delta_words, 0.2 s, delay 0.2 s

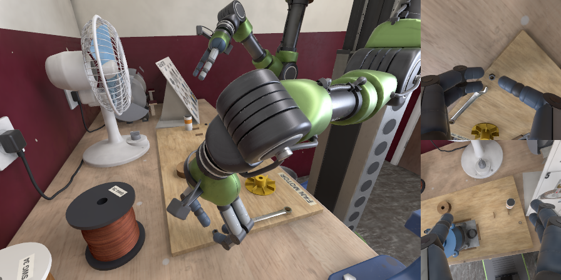R -36 93 697, -55 82 -17, -15 10 98, 122, tips 0 -70 145, 12 69 147, -12 69 147. L -4 295 240, 0 100 0, -77 0 64, 20, tips 0 19 129, 12 -18 130, -12 -18 130. Base. Camera 322, -2 44 90, 100 3 0

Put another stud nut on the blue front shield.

R right 0 close 1t500500500i500500500m500501500 L left 1 down 14 away 1 cw 1 close 1t500499500i500500500m500500500 B500500500
